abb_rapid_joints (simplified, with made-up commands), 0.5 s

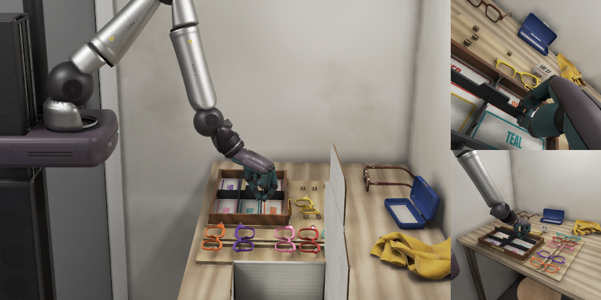R joints -17 48 -23 119 -15 -28 30, 535 -25 55, 9 -3 -100, 99 -12 9, 0, tips 15 41 124, 25 52 126, 6 54 125, -10 43 56, -22 42 51. Torso joints 725. Base. Camera 470 -1728 731, -1 95 -31, 100 1 -1
MoveAbsJ [-17.0,47.9,-23.3,119.4,-14.9,-27.8,29.8], v10, fine, tool0;
g_MoveTo 0.0;
Set_thumb [15.5,40.6,123.9];
Set_index [24.7,52.4,125.6];
Set_middle [6.3,53.8,124.6];
Set_ring [-10.2,42.5,56.1];
Set_little [-21.9,41.9,51.3];
Set_torso [724.6];
Set_base [0.0,0.0,0.0];

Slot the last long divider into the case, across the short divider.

MoveAbsJ [-17.6,50.4,-23.5,118.8,-13.3,-29.2,29.4], v30, fine, tool0;
Set_thumb [20.2,61.6,114.9];
Set_index [21.2,41.1,120.9];
Set_middle [5.8,43.9,119.5];
Set_ring [-10.6,42.1,55.8];
Set_little [-21.6,41.9,51.2];
Set_base [-0.2,0.2,0.0];
